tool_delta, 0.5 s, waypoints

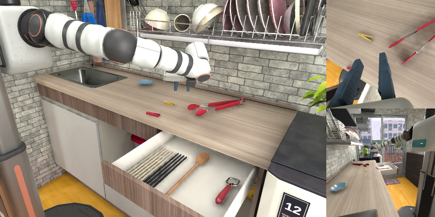R 97 296 872, -5 76 65, 100 5 3, 39. Camera 1291, 0 41 91, 100 0 0

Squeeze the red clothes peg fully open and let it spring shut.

R436419538529526467500
